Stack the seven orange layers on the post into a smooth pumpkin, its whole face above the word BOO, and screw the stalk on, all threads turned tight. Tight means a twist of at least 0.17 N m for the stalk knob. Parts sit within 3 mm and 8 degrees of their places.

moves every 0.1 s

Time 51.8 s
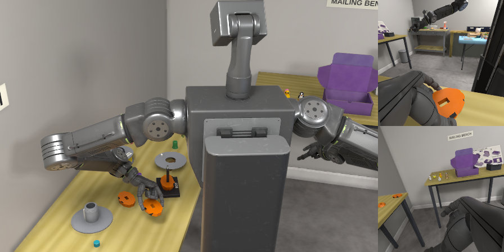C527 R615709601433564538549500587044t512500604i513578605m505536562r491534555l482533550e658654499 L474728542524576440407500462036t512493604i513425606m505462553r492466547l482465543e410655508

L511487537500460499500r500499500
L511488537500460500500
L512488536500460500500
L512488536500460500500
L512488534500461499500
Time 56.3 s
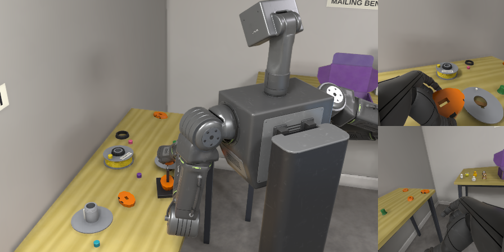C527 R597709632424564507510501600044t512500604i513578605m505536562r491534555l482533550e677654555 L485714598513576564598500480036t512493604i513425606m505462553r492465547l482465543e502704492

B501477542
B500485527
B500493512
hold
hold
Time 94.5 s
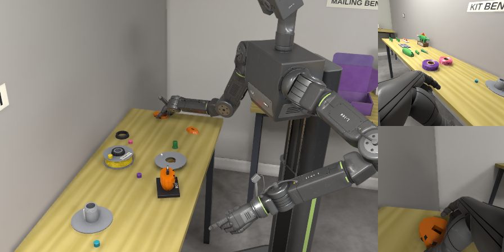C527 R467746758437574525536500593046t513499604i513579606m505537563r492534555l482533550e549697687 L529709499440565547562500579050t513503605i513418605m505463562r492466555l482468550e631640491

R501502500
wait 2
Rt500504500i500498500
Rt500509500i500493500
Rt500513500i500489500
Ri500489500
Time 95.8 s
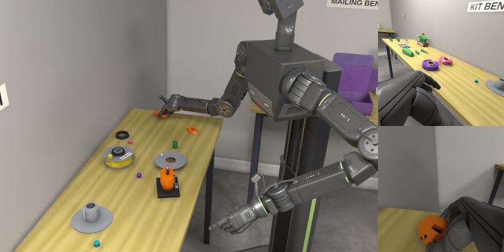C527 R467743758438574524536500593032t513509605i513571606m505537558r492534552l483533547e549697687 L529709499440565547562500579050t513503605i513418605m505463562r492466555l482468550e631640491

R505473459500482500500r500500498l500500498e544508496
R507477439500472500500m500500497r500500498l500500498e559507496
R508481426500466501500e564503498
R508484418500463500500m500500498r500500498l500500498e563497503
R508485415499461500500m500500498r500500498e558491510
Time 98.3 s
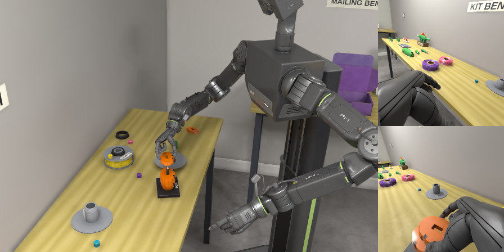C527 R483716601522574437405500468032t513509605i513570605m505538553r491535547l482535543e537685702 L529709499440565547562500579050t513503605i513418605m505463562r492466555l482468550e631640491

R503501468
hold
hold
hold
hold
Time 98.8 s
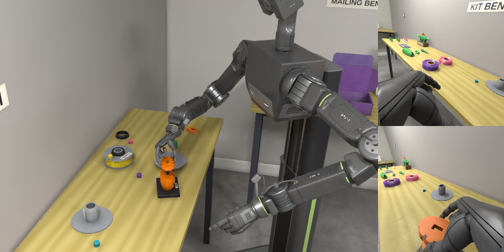C527 R484717595523574437406500466032t513509605i513570605m505538553r491535547l482535543e536689695 L529709499440565547562500579050t513503605i513418605m505463562r492466555l482468550e631640491

R500505501499499500500
R501510501499499499500
R501515502
R501516502
R501518502
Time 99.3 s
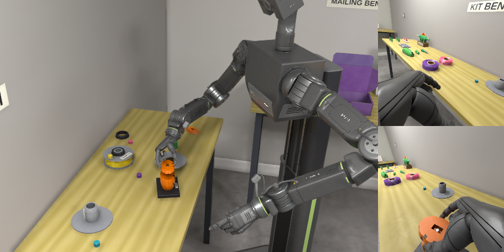C527 R484721595524574437406501466032t513509605i513570605m505538553r491535547l482535543e536689695 L529709499440565547562500579050t513503605i513418605m505463562r492466555l482468550e631640491

R501519501
R501518501
R501515501
R500510501
hold
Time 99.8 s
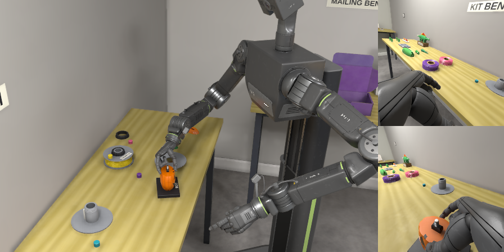C527 R484727595524574437406501466032t513509605i513570605m505538553r491535547l482535543e537690694 L529709499440565547562500579050t513503605i513418605m505463562r492466555l482468550e631640491

hold
hold
R501500501499500500500t500508500i500493500r500501500
R501500501497500499500t500503500i500497500
R501501501496500499500t500499500i500501500r500499500
R500499502496500499500t500499500i500501500r500499500
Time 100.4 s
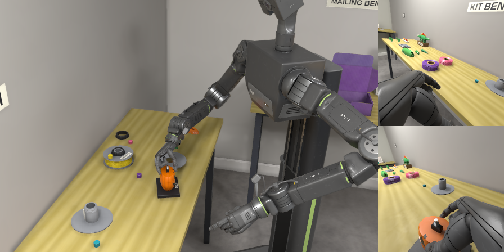C527 R484728595524572435406501466034t513508605i513572605m505538553r492535547l482535543e537690694 L529709499440565547562500579050t513503605i513418605m505463562r492466555l482468550e631640491

R498493507497500499500t500498500i500502500
R496486516498499499500t500498500i500502500
R493482534499494500500t500495500i500505500m500500501r500500501l500500501
R490483552499489500500i500504500m500499505r500500503l500499503
R488491567499483499500m500500505r500501504l500498505e481450546
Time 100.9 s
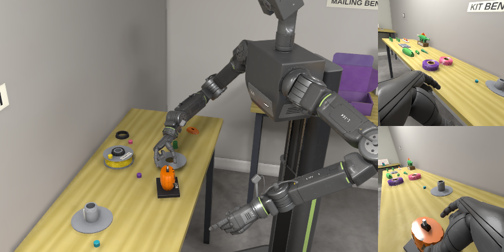C527 R482723605529570435409500459041t513503605i513576606m505537556r492535549l482534544e533683702 L529709499440565547562500579050t513503605i513418605m505463562r492466555l482468550e631640491

R486499575499480499500m500500505r500499505l500499503e491460536
R486505580499477499500m500500505r500500503e500477522
R486506581498474500500r500500503l501500501e502489511
R488506580497473500500t499500500r500500502e498496502
R489506577496474500500m500500501r500499502e490498495
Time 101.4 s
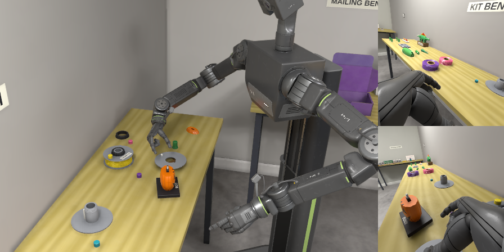C527 R476726636549570448426502433042t513502605i513577605m505537562r492534554l482533547e531672712 L529709499440565547562500579050t513503605i513418605m505463562r492466555l482468550e631640491

R492506566497478500500r500500501l500500501e485496493
R494505552497482500500r500500501l500500501e484496492
R497503533499488500500r500500501l500500501
R499502518l500500501
Rl500500501
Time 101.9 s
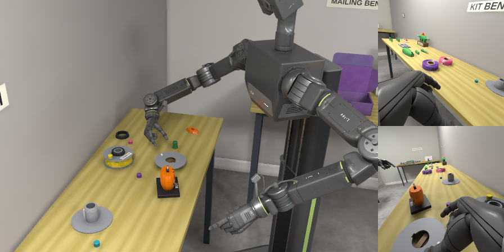C527 R473727653558568456440499420042t512502605i513577605m505537562r492534555l482533549e527671710 L529709499440565547562500579050t513503605i513418605m505463562r492466555l482468550e631640491

Rl500500501
hold
hold
B500499498
B499497489
B498494475
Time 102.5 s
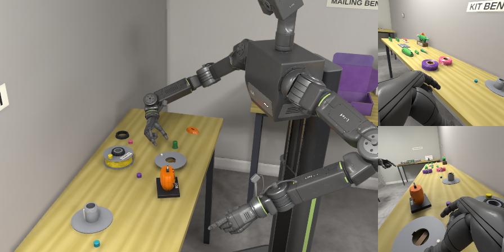C527 R474727654558568456439500420042t512502605i513577605m505537562r492534555l482533550e527671711 L528709500441565548563500578050t513503605i513418605m505463562r492466555l482468550e630640491

B497491459
B495488446
B494485435
B493483428
R502499501 B494482424
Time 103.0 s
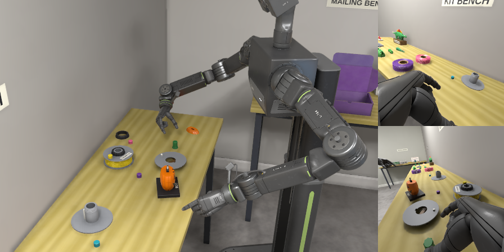C527 R485727685548568445425500434042t512502605i513577605m505537562r492534555l482533550e548671730 L507709524451565559577500564050t513503605i513418605m505463562r492466555l482468550e606640494

B493483423
B493483426
B494485432
B495486441
B496489453
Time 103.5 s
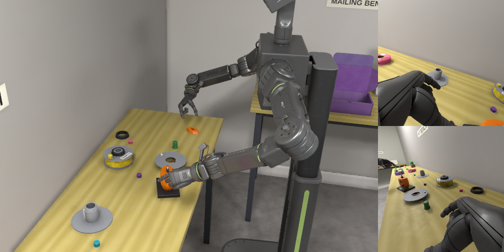C527 R507727720533568435411500455042t512502605i513577605m505537562r492534555l482533550e580671747 L488709559467565569590500543050t513503605i513418605m505463562r492466555l482468550e576640505

B497492467
B499496482
hold
hold
hold
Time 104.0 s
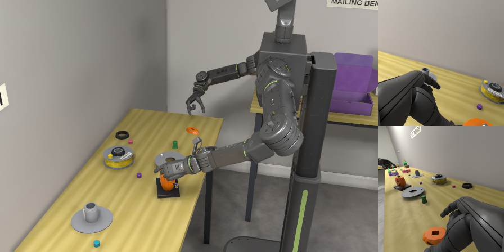C527 R514727728529568433408500461042t512502605i513577605m505537562r492534555l482533550e588671751 L485709568472565571593500537050t513503605i513418605m505463562r492466555l482468550e569640509

hold
hold
R501501500
R499506495501500501500t500501500i499498500
R496513490503500502500t501506500i500493500m500500499r500500499l500500499
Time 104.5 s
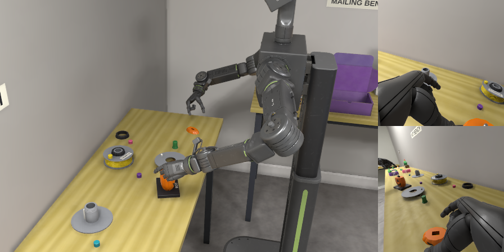C527 R514728728529569433408500460042t512502605i513576605m505537562r492534555l482533550e588671750 L485709568472565571593500537050t513503605i513418605m505463562r492466555l482468550e569640509

R492524482506500502500t501501500i500499500m500500501r499500500l500500501
R489532477508500503500t500506500i500495500m500500499r500500499l501500500
R489537476508500503500t500499500i500503500m500500501r500500501l501500501
R491536479507500503500i500502500
R495531486505500502500
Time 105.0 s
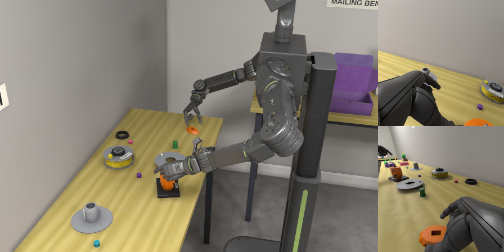C527 R510739720526575439408500460037t513505605i513574606m505537562r492534556l483533550e585677746 L485709568472565571593500537050t513503605i513418605m505463562r492466555l482468550e569640509

R498524492
R499515497
hold
hold
hold
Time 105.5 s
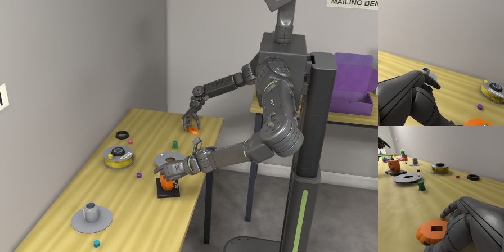C527 R509746718526576441408500460039t513504605i513575606m505537562r492534556l483533550e583680742 L485709568472565571593500537050t513503605i513418605m505463562r492466555l482468550e569640509

hold
Rt500502500i500498500
R500499499t500508500i500493500
R502499494500502500500t500511500i500489500
R505499487500505500500t500503500i500498500r500500499
R511500477500509500500t500507499i500493499m500500498r500500498l500500498
R516500467500512500500t500511498i501489498m500500497r500500497
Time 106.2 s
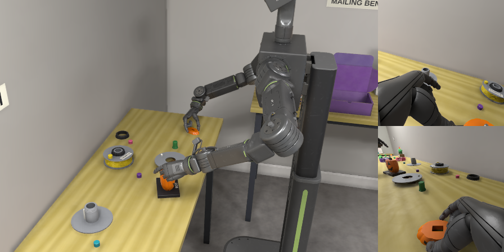C527 R510746715523577440407500464028t513512605i513568605m505537562r492534555l483533550e586680743 L485709568472565571593500537050t513503605i513418605m505463562r492466555l482468550e569640509

R520500458500516500500e538496507
R523500451500518501500t500512498i501488498m500500497r500500498l500500498e537493507
R525500446500520501500t501513499i501488499m500500497r500500498e533491508
R526501444500520500500r500500498l501500498e526491507
R526501444499520500500m500500497r500500498l501501498e523497501
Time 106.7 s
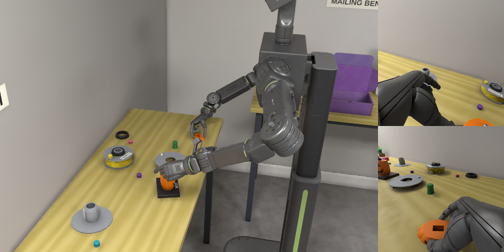C527 R518746698509578438401501487025t513514604i513567605m505537557r492534552l482533547e599677747 L485709568472565571593500537050t513503605i513418605m505463562r492466555l482468550e569640509

R525500443498518501500e531513484
R523500445497517501500t500511498m500500498r500500498l500500498
R521500448498517501500t500510498m500500498r500500498l500500498
R518500459499516501500
R515500471501514500500
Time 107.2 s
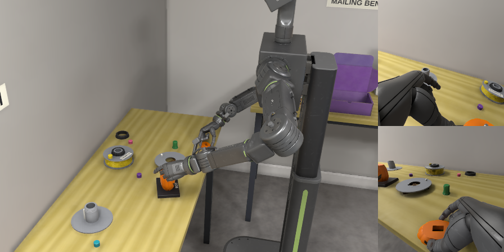C527 R526746678494576435400500509025t513514604i513566605m505537554r492534549l482534544e615686734 L485709567472565571593500537050t513503605i513418605m505463562r492466555l482468550e569640509

R511500483t500513498i501487498m500501498r500501499l500501499
R506501491
R503501497500502500500
hold
Rt501513498r499501499
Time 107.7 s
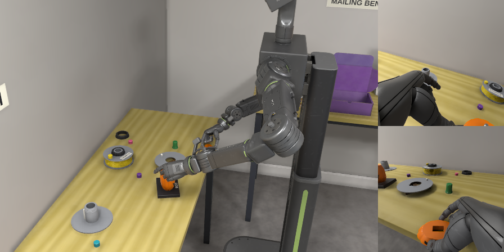C527 R528746673489577437402500517026t513514604i513566605m505538552r492534548l482535543e622690724 L485709567472565571593500537050t513503605i513418605m505463562r492466555l482468550e569640509

hold
Rt501512498i501488498r500501499
Rt500505500i500495500
Rt500499500i500501500r501499501
Rr500499501
Rt500498500i500501500
Rt500498500i500501500
Rt500496500i500503500
Rt500493500i500507500m500499504r500500502l500500502
Ri500505500m500498506r500499505l500499503
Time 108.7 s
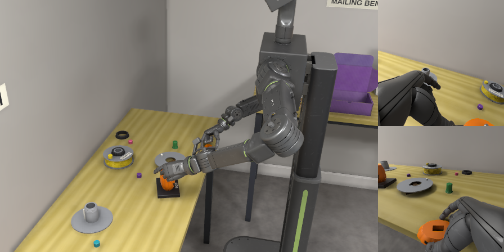C527 R529746673489577437402500517033t513508605i513571606m505538553r492534548l482535543e623690724 L485709567472565571593500537050t513503605i513418605m505463562r492466555l482468550e569640509

Rt500497500m500499507l500499505
Rt500499500m500500506l500499504
Rr500500502
R502500500m500500503r500500502
R502500500502499502500l500500501
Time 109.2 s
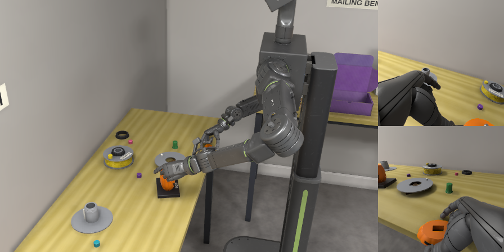C527 R529746673489577437402500517038t513505605i513574606m505537561r492533554l482533548e623690724 L485709567472565571593500537050t513503605i513418605m505463562r492466555l482468550e569640509

R502500500504498504500r500500502l500499502
R501501500507496508500
R500502499510495512500
R500503499512493515500
R500503499514493516500
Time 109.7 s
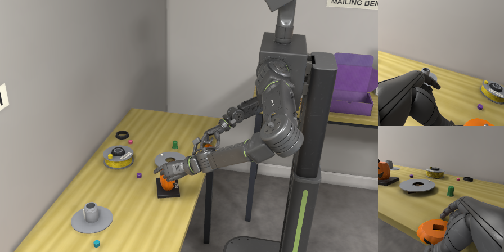C527 R529747673483581443401488512038t513505605i513574606m505536562r492533556l482532550e624690723 L485709567472565571593500537050t513503605i513418605m505463562r492466555l482468550e569640509

R500504499515492516500
R500504499515492516500
R500503499514493514500
R500503499512494512500
R500502499508496508500
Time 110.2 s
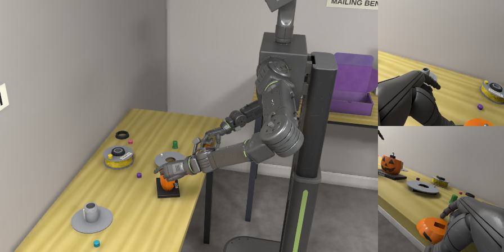C527 R528748673471585457406467498038t513505605i513574606m505536562r492533556l482532550e625691721 L485709567472565571593500537050t513503605i513418605m505463562r492466555l482468550e569640509

hold
hold
hold
hold
Rt500506500i500494500
Rt500511500i500489500
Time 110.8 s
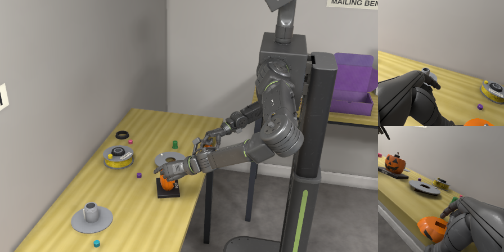C527 R528749673469586459407463495036t513506605i513573606m505536562r492533556l482532550e626691720 L485709567472565571593500537050t513503605i513418605m505463562r492466555l482468550e569640509

Rt500511500i500489500
Rt500499500i500495500
Rt500502500i500499500m500500499r500501499l501501499
Rm500500497r500500498l501500498
R501499501t500506499i500497499r500500497
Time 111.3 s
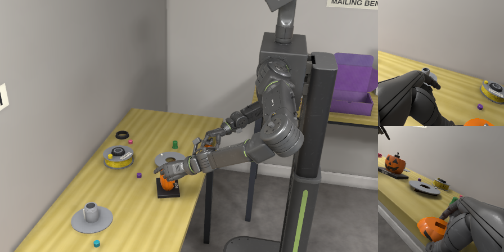C527 R528748673468586459407463495029t513510605i513565606m505537561r492534554l482533549e626691720 L485709567472565571593500537050t513503605i513418605m505463562r492466555l482468550e569640509

R502498500t500506499i500496499m500500497l500500498
R503496500t500506499m500500498r500500498l500500498
R503494500t500506500m500500498
Rr500501499l500501499
Ri501496500l500501499
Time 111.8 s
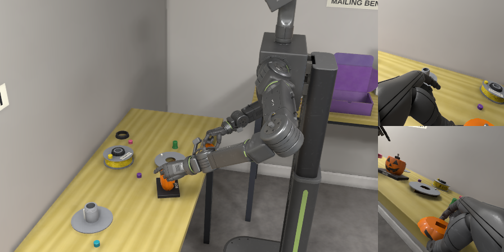C527 R529747673468586459407463495025t513513604i513564605m505537558r492534552l482533547e627691720 L485709567472565571593500537050t513503605i513418605m505463562r492466555l482468550e569640509

Rr499501499
R501499500
hold
hold
hold
R501492501
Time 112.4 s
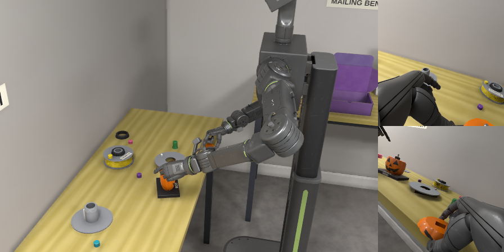C527 R529747672469586459407463495024t513513605i513564605m505537558r491534551l482534546e627691720 L485709567472565571593500537050t513503605i513418605m505463562r492466555l482468550e569640509

R500484500
R494474496
R486468490500500499500
R476466483500501498500
R468467477
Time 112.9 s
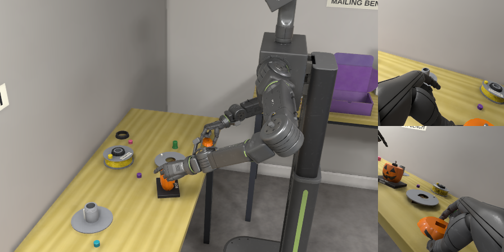C527 R524737669470586460407465495024t513513605i513564605m505537557r491534551l482534546e627691719 L485709567472565571593500537050t513503605i513418605m505463562r492466555l482468550e569640509

R463468473500501498500
R460468471500501498500
R459468470500501497500
R460469470500501497500
R460469471500501497500
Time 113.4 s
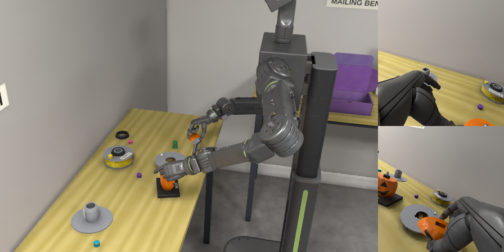C527 R509725657472587460405468496024t513513605i513564605m505537557r491534551l482534546e614700707 L485709567472565571593500537050t513503605i513418605m505463562r492466555l482468550e569640509

R461470471e449513476
R466473475500500498500e451507488
R473479481e457503498
R483486489500500499500e471500502
R492492494e484500502
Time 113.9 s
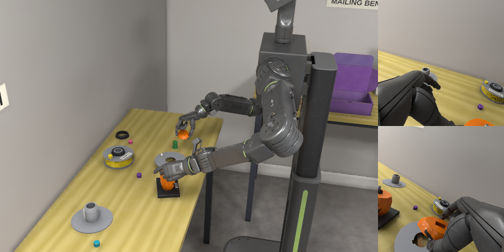C527 R497717649474588461404471496024t513513605i513564605m505537557r491534551l482534546e597703701 L485709567472565571593500537050t513503605i513418605m505463562r492466555l482468550e569640509

R498496498e493500501
Re498500500
hold
hold
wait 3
R502499502
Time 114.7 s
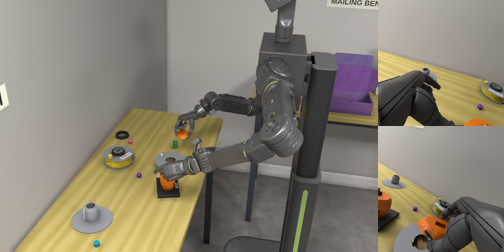C527 R497716648474588460404471497024t513513605i513564605m505537557r491534551l482534546e595703701 L485709567472565571593500537050t513503605i513418605m505463562r492466555l482468550e569640509

hold
hold
hold
hold
B500503500
Rt501503499i499496499 B500511500
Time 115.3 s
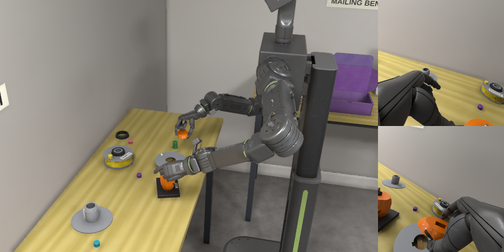C527 R497716648474588460404471497024t513513605i513564605m505537557r491534551l482534546e595703701 L485709567472565571593500537050t513503605i513418605m505463562r492466555l482468550e569640509

B501522500
B502534499
B502544499
B502551499
B502556500
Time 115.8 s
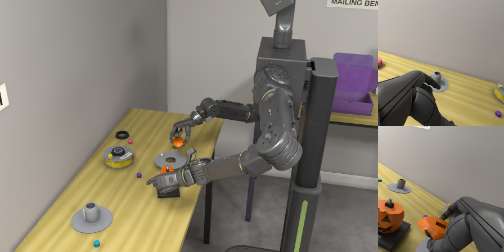C527 R492716628474588460404471497023t514514604i512563605m505537557r491534551l482534546e591703684 L479709547472565571593500537050t513503605i513418605m505463562r492466555l482468550e564640492

B503559500
B503559499
B503555499
B502549499
Rt499502501i501496500 B502542500
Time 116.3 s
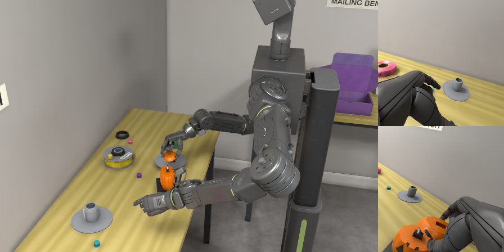C527 R484716601474588461404471497023t514514604i512563605m505537557r491534551l482534546e583703656 L472709520472564571593500537050t513503605i513418605m505463562r492466555l482468550e556640464

B501532500
B501521500
hold
hold
hold
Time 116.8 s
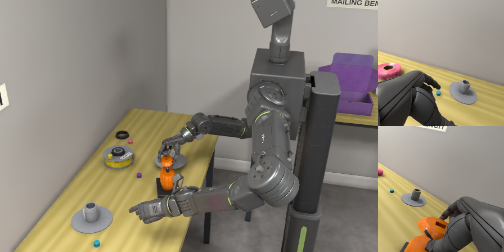C527 R483716594474588460404471497024t513513605i513564605m505537557r491534551l482534546e581703647 L470709514472565571593500537050t513503605i513418605m505463562r492466555l482468550e554639455

hold
hold
hold
hold
hold
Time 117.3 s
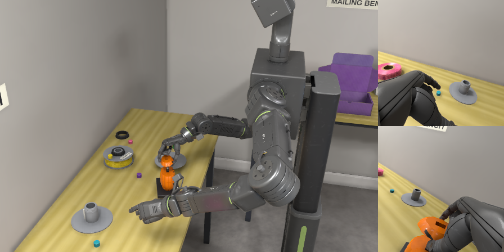C527 R483716594474588461404471497024t513513605i513564605m505537557r491534551l482534546e581703647 L470709513472564571593500537050t513503605i513418605m505463562r492466555l482468550e554640455

hold
hold
hold
hold
R502505499501500499500
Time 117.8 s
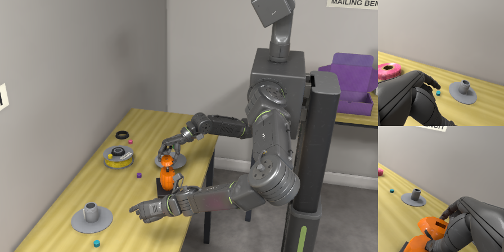C527 R483716594474588461404471497024t513513605i513564605m505537557r491534551l482534546e581703647 L470709513472565571593500537050t513503605i513418605m505463562r492466555l482468550e554640455

R503509499502500499500
R503510500503501499500
R502506500
hold
R501500500500500500500
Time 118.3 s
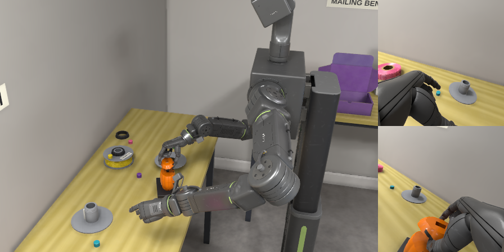C527 R483719594475590463404472497024t513513605i513564605m505537557r491534551l482534546e582703646 L470709513472565571593500537050t513503605i513418605m505463562r492466555l482468550e554640455

hold
hold
R502504502
R502509502500500499500
R502511502
R501510501
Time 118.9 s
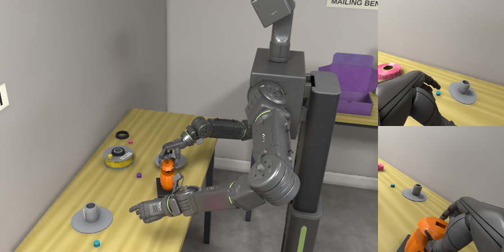C527 R483721594476590463404473497024t513513605i513564605m505537557r491534551l482534546e582703646 L470709513472565571593500537050t513503605i513418605m505463562r492466555l482468550e554640455

R501506501
hold
R501501501
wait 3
Rt500502500i501498500
Rt499500500i500499500
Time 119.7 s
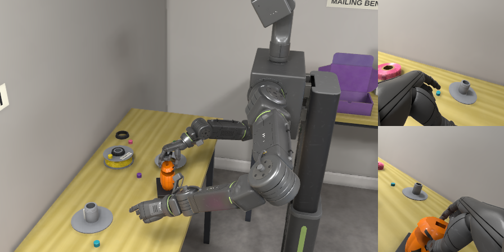C527 R483723594476590463404473497025t513513605i513564605m505537557r491534551l482534546e582703646 L470709513472565571593500537050t513503605i513418605m505463562r492466555l482468550e554640455

Rt500499500i500501500
Rt500498500i500502500
Rt500497500i500502500
Rt500496500i500503500
Rt500490500i500509500m500500502r500500502l500500501
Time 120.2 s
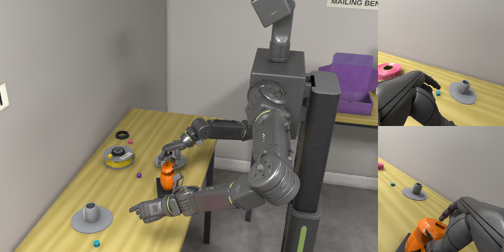C527 R483722594476590463404473497028t513511605i513567606m505537557r491534551l482534546e582703646 L470709513472565571593500537050t513503605i513418605m505463562r492466555l482468550e554640455

Rt500486500i500510500m500500503r500499502l500499502
Rt499485499m500500504r500499503
Rt499491499r500500502l501499502
R502500501t500501500m500500502r500500502
Rt500504500l500500501
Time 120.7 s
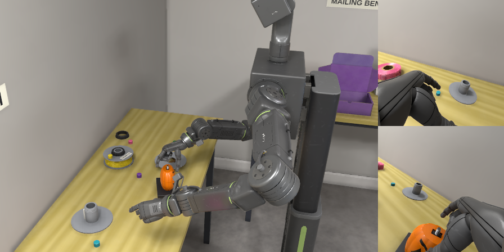C527 R483723594476590463404473497046t513498604i513576606m505536562r491534554l482533549e582703646 L470709513472565571593500537050t513503605i513418605m505463562r492466555l482468550e554640455

R503500501t500504500l500500501
R503500501
R504501501t500501500
R504501501
hold
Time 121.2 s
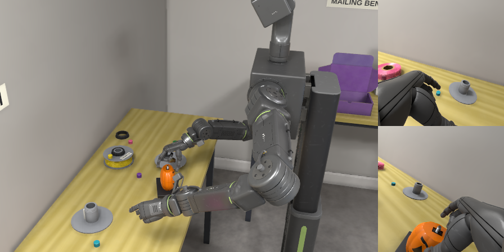C527 R484723594476590463404473497042t513502604i513576606m505536562r491534555l482533550e583703646 L470709513472565571593500537050t513503605i513418605m505463562r492466555l482468550e554640455

hold
hold
hold
Le506507501
Le513513501
Le516517502
